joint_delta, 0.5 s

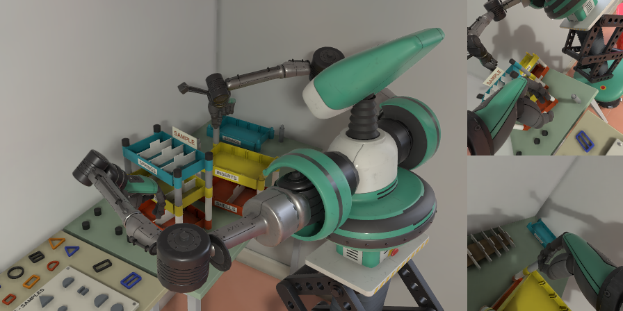R joints 118 8 -105 78 72 -102 117, 585 -31 227, 9 -7 -99, 61 -78 11, 2, tips 14 37 124, 24 53 126, 6 56 125, -10 43 56, -22 42 51. L joints 84 91 -71 98 134 -92 -88, 381 381 195, 0 -10 -99, 12 99 -10, 24, tips 15 -27 124, 24 -66 126, 6 -67 125, -10 -41 66, -22 -39 59. Torso joints 218. Base. Camera -424 909 978, 59 -60 -53, -70 -72 3

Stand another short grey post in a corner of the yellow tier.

R502500503496502498494505t500497500i500503500m500503500r500500500l501500500 L500500500500500500500499t500500500i500500500m500500500r500500500l500500499 B500500500
